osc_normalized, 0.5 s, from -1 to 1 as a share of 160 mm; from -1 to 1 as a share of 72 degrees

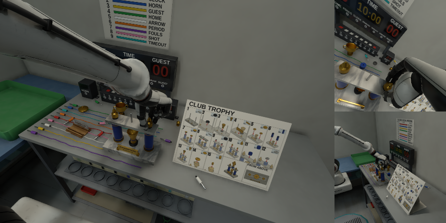R 534 -78 201, -1 -1 -100, 98 -20 -1, 32, tips 21 40 176, 33 93 178, 9 93 178, -14 57 92, -30 56 84. Base. Camera 92 -240 634, 77 16 -62, 26 -96 8

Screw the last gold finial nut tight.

[0.002, -0.001, 0.001, 0.002, -0.003, 0.210, 0.54, 0.000, 0.000, 0.000, 0.000, 0.000, 0.000, 0.000, 0.000, 0.000, 0.000, -0.003, 0.007, 0.001, 0.000, 0.007, 0.000, 0.000, 0.000]
